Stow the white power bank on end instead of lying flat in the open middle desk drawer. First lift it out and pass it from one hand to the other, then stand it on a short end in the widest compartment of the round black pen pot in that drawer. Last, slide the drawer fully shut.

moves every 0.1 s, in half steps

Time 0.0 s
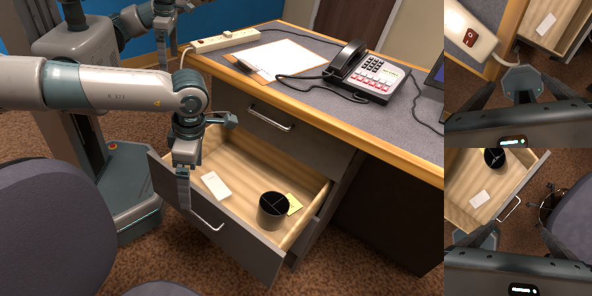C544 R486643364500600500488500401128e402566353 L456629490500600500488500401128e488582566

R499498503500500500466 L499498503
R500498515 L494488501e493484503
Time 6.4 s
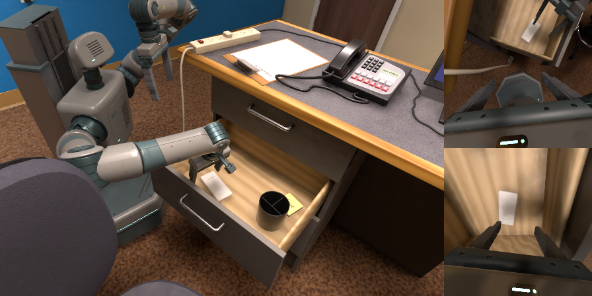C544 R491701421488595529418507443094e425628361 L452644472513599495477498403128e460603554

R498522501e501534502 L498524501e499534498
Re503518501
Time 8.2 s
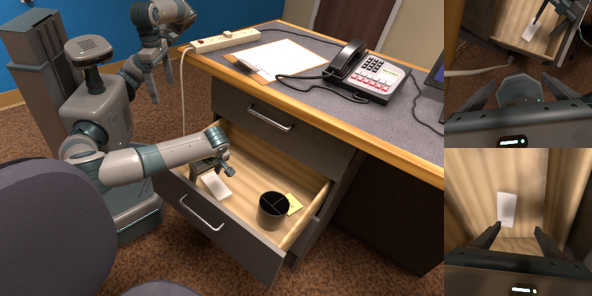C544 R491704421488595529418507443094e425632361 L452647472513599495477498403128e460607554

hold
hold
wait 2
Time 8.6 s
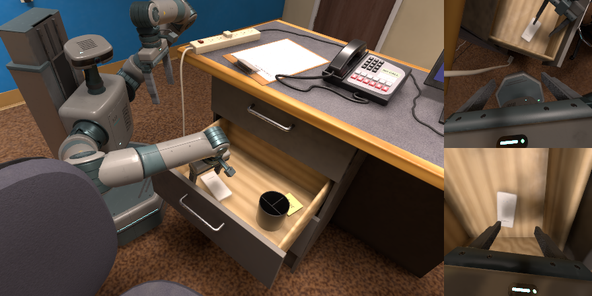C544 R491704421488595529418507443094e425632361 L452647472513599495477498403128e460607554

R514526511497502500500 L503486494499506499460
R530550521493502501500 L509470486499514496460
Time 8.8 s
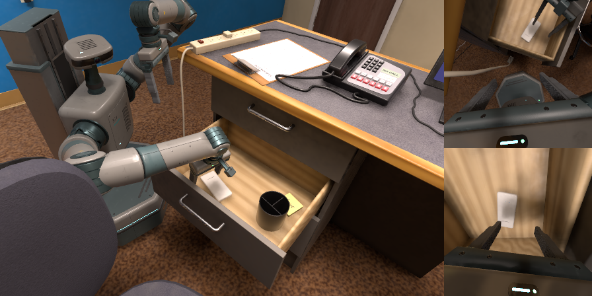C544 R492704421488595529418507444094e426632361 L452647471513599495476498403119e460607554

R541572530490502501500 L516454476497522492460e483488483
R542576531 L521444470496528490461e470480482
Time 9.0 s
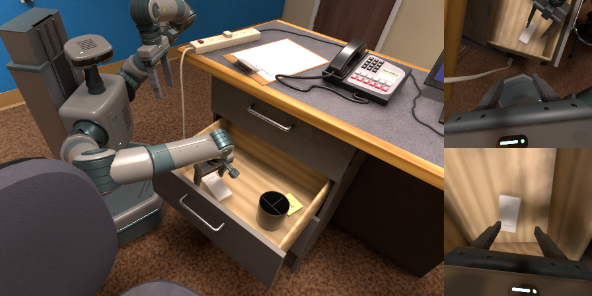C544 R496711424487596526417504444094e430632364 L453643469515599493470498405064e459606552

R537574528494500500500 L523438466494530489500e470478479
R531568526 L523436463494532489500e475484474
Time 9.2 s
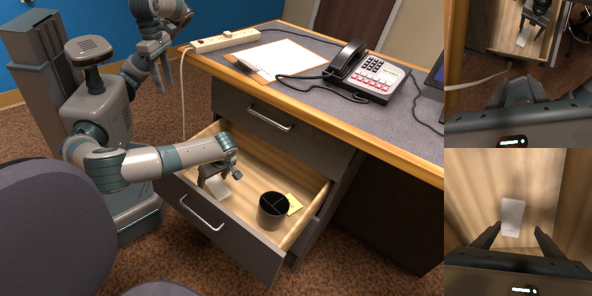C544 R499717426487596524417503444094e435633366 L455639466517598490462497408051e457604551

R528560523 L526436463496532487500e473482473
R521550518 L527436465496532487500e469480474
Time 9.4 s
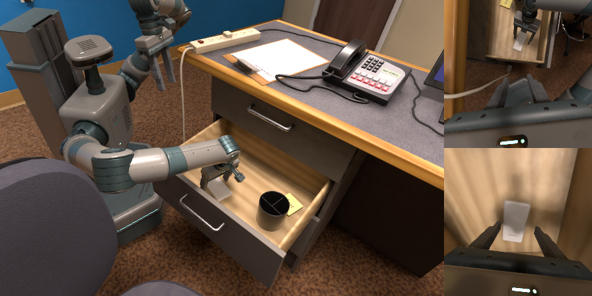C544 R501722427487596524417503444094e438635368 L457634463519597488454498411051e455603549

R514534514 L527436468496532487500e473482476
R507518507499500499460 L528436469496532487500
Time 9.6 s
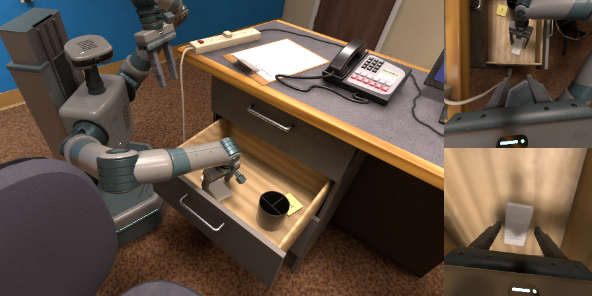C544 R502725428487596524417503444094e440637369 L459629461521597485446498416051e452601547

R503506503499500499460 L534438472494532489500
R500500503499500499460 L537442475494532489500
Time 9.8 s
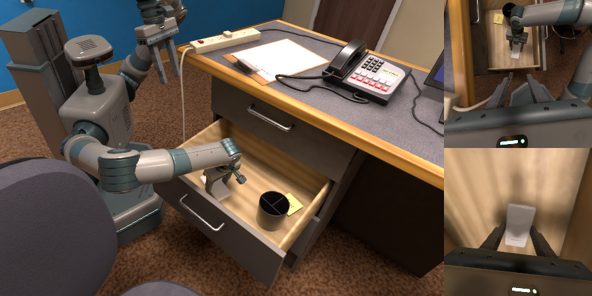C544 R502725428488596524417503444067e441637369 L462624458522596482439499421051e451601545

R499498501500500500460 L540444478494530489500
R497494500500500500490 L542448480496530487500
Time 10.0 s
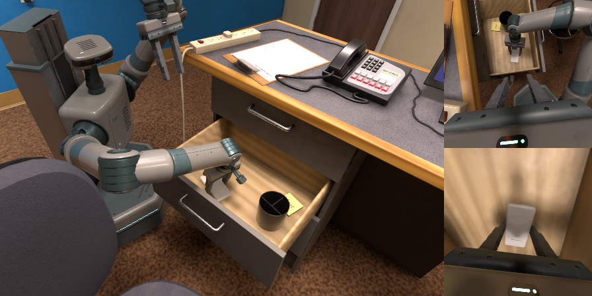C544 R502725429488596524417503444067e441637369 L465620456523595479433500426051e451601543

R486466494499500499490 L548448483496532487500
R473434487499498496490 L551452486496532487500
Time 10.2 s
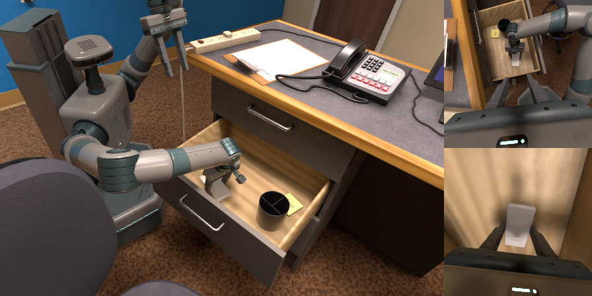C544 R501724428488596523417503444067e441636369 L469616455524594476427501432051e451601541

R468402487494494486500e445474473 L555454490496532487500
R472386491492488477500e436470470 L557456495496532487500
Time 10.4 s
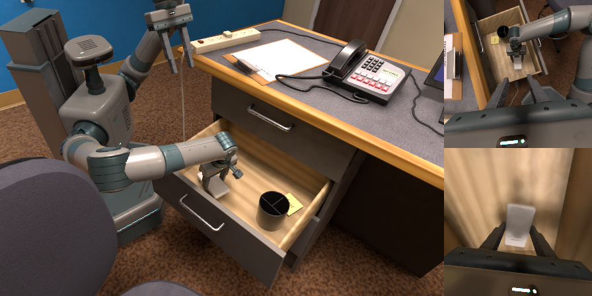C544 R499716427491597522418506443067e436634368 L473613454525593473421503438051e451602539

R483392500487482467500e441468480 L562460497496532487500
R496404507485478462500 L565462500494532489500
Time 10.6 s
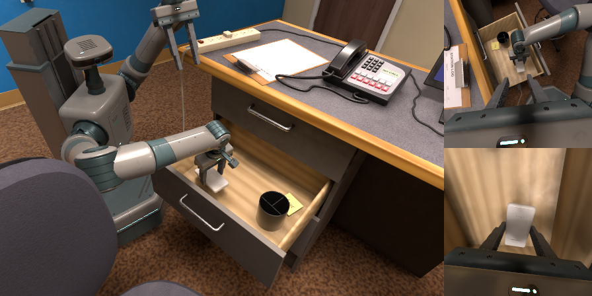C544 R498708427499598519422511438067e431631365 L478610453525592470416505445051e452602538

R504416513485478459500 L569464502494532489500
R507420516485476456500 L568464503494530489500
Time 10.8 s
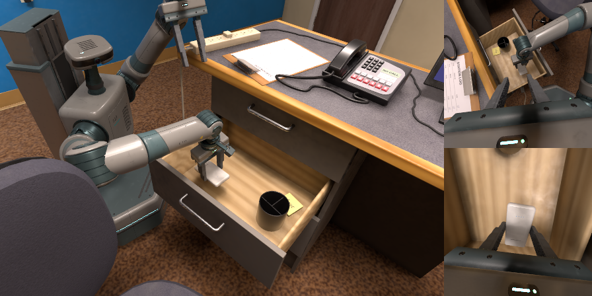C544 R498702428508599515427516433067e427628365 L484607454524591467412506453051e452603537

R508422517485476456500 L568464503496530487500
R508420520485476456500 L564466502496528487500
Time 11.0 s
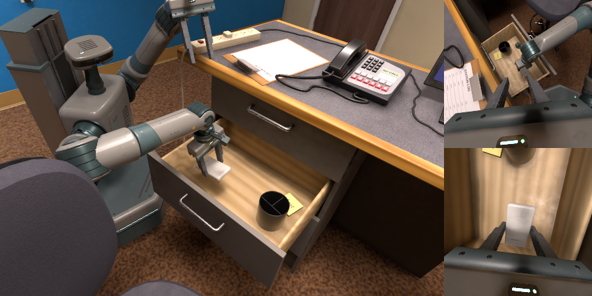C544 R499696429519597511434521428067e423625365 L489605454524590464409508460051e453604535

R508420520485476456500 L557470503497526489500
R508420520485476456500 L549474504496522490500
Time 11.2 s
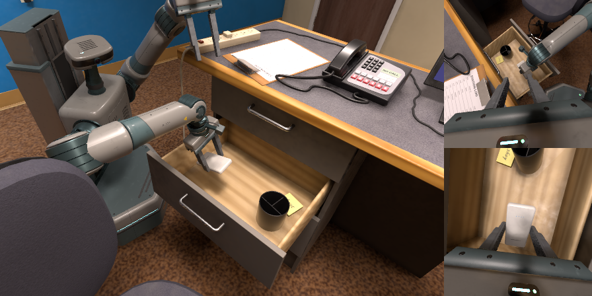C544 R500691430530595509441526423067e419622366 L493602453524589461406510466051e452605532

R508420520483476455500e456476496 L540478506497518492500
R508420520483476455500 L530484504497514494500
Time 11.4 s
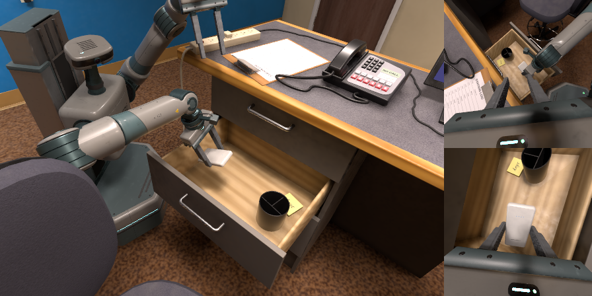C544 R500685431540591507450529418067e415619366 L496601454523588459405512471051e452605530

R508418523483476455500
R508418523485476456500 L508494503
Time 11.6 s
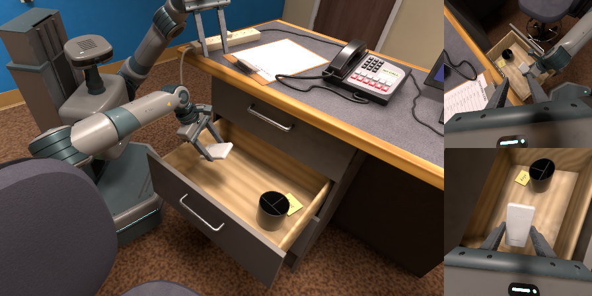C544 R501679433551586506459530414067e412618365 L498600454523588458404512473051e452605529

R508416523483476455500
R506416523483476455500
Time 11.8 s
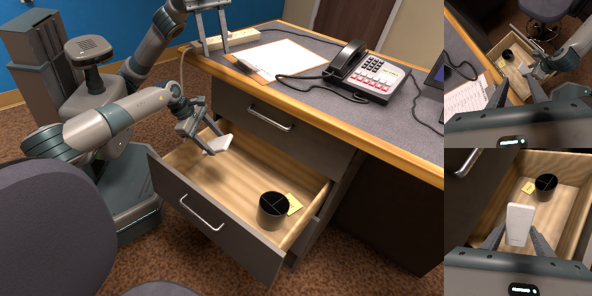C544 R502674434558582506466531411067e409616365 L498600454523588458404512473051e451605528

R506416523483476455500e463498489
R504416524485476456500
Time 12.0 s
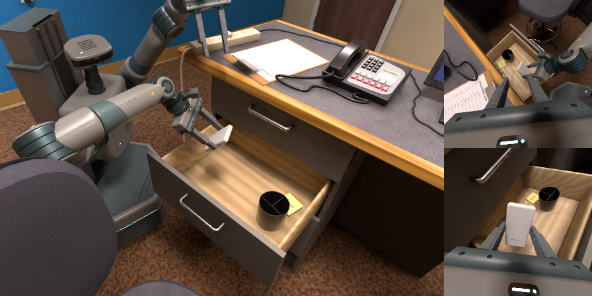C544 R503667436569572507477530407067e405615365 L498600454523588458404513473051e451605528

R504416524485476456500
R504414524483476455500
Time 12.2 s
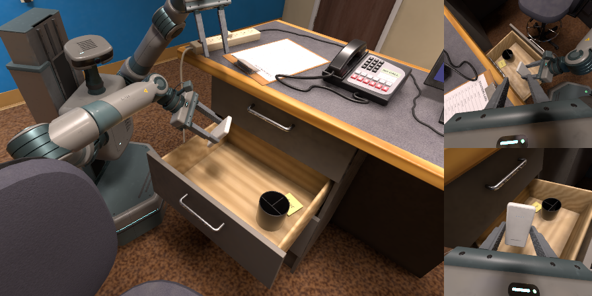C544 R503662437574566508484529406067e403616364 L498600454523588458404513473051e451605528

R504416524483476455500
R503414525483476455500
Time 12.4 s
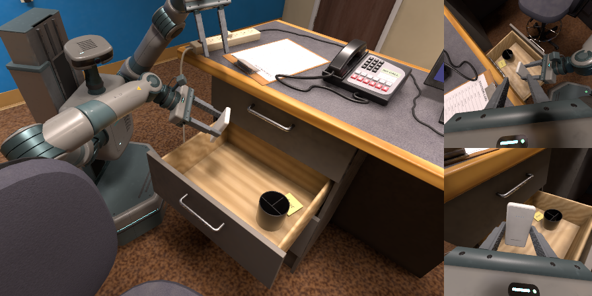C544 R503656439581557510494526404067e400616363 L498600454523588458404513473051e451605528

R503416525483476455500e482516479
R501414527483476455500e487520476
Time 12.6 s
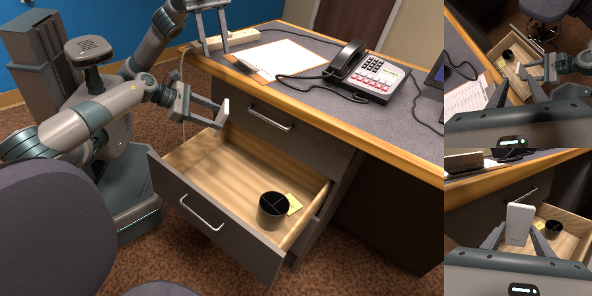C544 R504648441588546514505520402067e398616362 L498600454523588458404513473051e451605528

R501414527485476453500
R500414525486476455500
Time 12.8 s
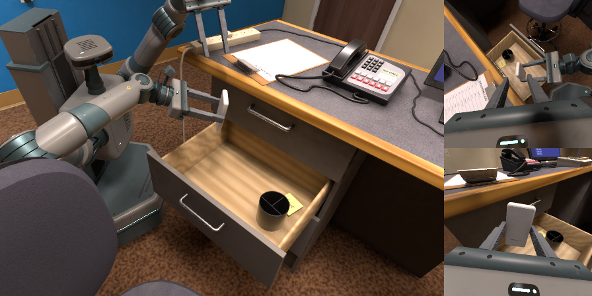C544 R504643443591538517511517402067e398618360 L498600454523588458404513473051e451605528

R498416527485476456500e486516480
R497422525485478459500e487514484
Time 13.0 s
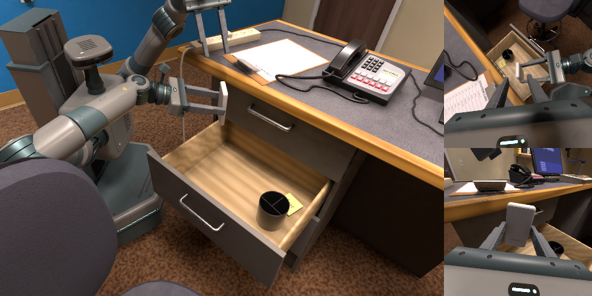C544 R504635445594526523521510403067e397619358 L498600454523588458404513473051e451605528

R497434523486482466500e492514486
R496450518490486473500e499514487
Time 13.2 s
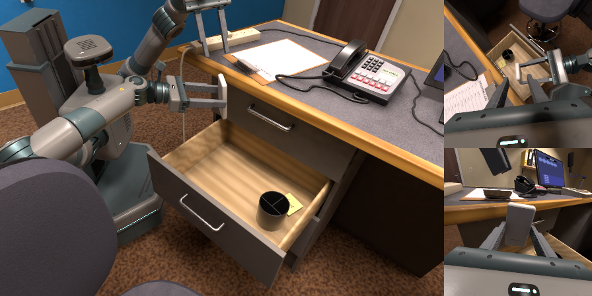C544 R504630447595518527526504404067e396620357 L498600454523588458404513473051e451605528

R497468511
hold
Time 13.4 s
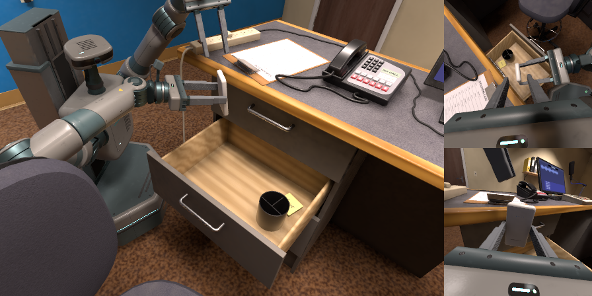C544 R504628447595514529529501404067e395621356 L498600454523588458404513473051e451605528

hold
hold
hold
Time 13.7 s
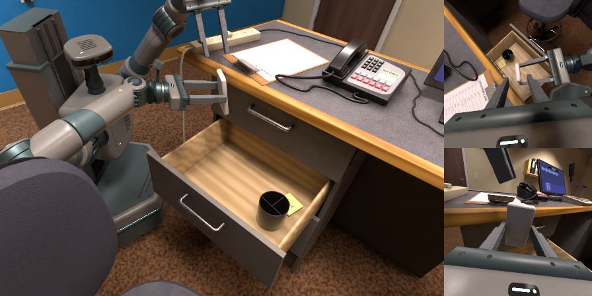C544 R504628447595514529529501404067e395621356 L498600454523588458404513473051e451605528

L507524487507500501500
L514550475513498504500
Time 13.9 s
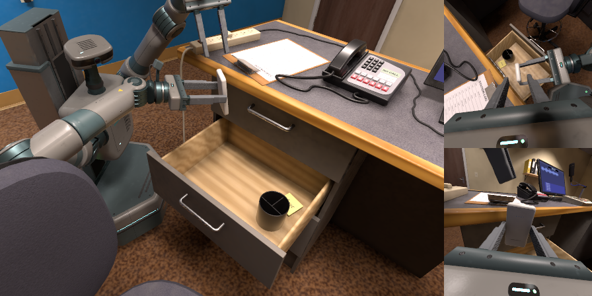C544 R504628447595514529529501404067e395621356 L499600454523588458404513473051e451605528

L520572463514498506500
L520576463511498506500e526530475
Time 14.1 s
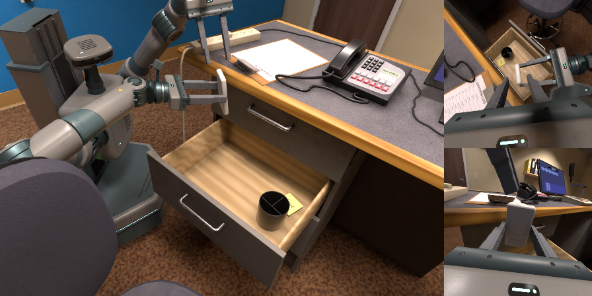C544 R504628447595514529529501404067e395621356 L500606450522590462404512473051e452607523

L517568472e535528502
L513558479e537524514
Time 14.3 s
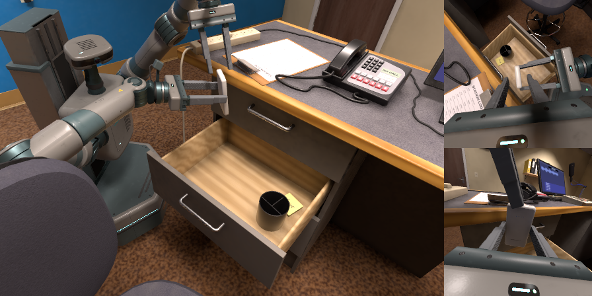C544 R504628447595514529529501404067e395621356 L502611448521591465404512473051e454609523

L507538487e530520516
Le517512509
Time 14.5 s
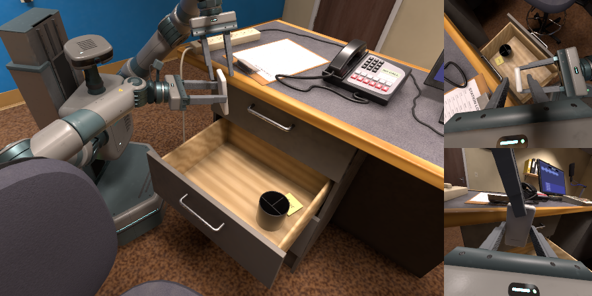C544 R504628447595514529529501404067e395621356 L503615446521591465404512473051e457611524

L499508499
hold
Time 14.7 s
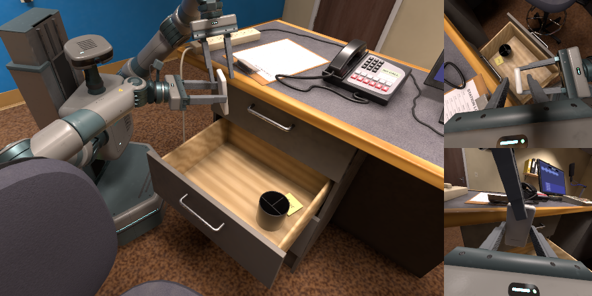C544 R504628447595514529529501404067e395621356 L503616446521591465404512473051e458611525

hold
L497498503500500500460
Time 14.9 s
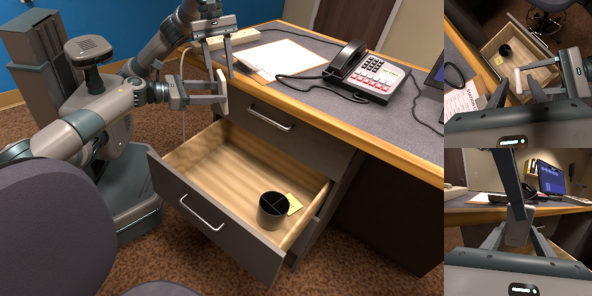C544 R504628447595514529529501404067e395621356 L503617446521591465404512473051e458611525

L497498503500500500460
L497498503500500500467
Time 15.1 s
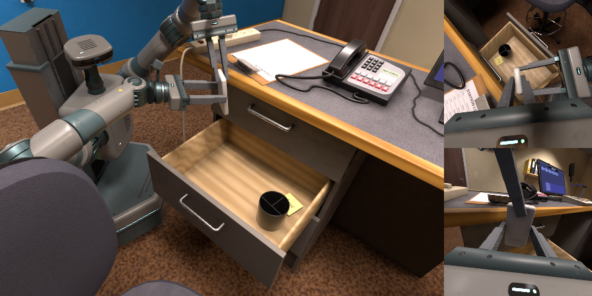C544 R504628447595514529529501404067e395621356 L503617446521591465404511473015e458611525

hold
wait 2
R499496501499500499527
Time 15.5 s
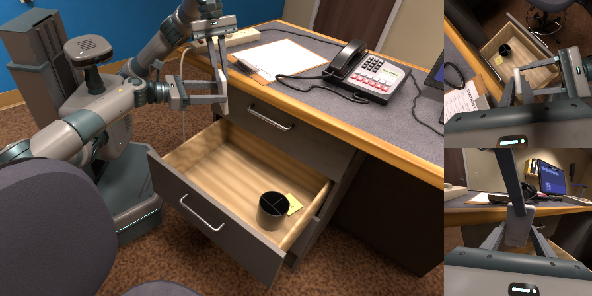C544 R504628447595514529529501404067e395621356 L503617446521591465404511474016e458611525

hold
hold
